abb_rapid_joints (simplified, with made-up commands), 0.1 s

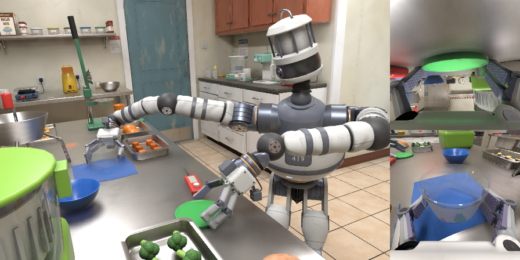R joints 151 61 -67 46 93 -103 61, 351 -659 31, 85 38 -35, 41 -91 0, 104. L joints 119 -2 83 65 -97 -35 16, 565 -208 14, 47 -66 -59, 84 53 9, 119. Torso joints 389. Camera 1141 21 386, -89 -36 -27, -36 93 -5
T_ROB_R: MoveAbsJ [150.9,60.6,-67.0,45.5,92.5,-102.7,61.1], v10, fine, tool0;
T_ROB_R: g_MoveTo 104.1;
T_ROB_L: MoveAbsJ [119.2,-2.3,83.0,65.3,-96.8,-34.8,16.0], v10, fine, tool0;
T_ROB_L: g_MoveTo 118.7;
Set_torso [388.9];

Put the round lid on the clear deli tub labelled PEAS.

T_ROB_R: MoveAbsJ [153.0,55.8,-68.8,50.6,92.7,-102.4,60.8], v300, fine, tool0;
T_ROB_R: g_MoveTo 100.0;
T_ROB_L: MoveAbsJ [120.3,-1.9,86.1,65.3,-95.8,-37.8,14.5], v150, fine, tool0;
T_ROB_L: g_MoveTo 110.0;
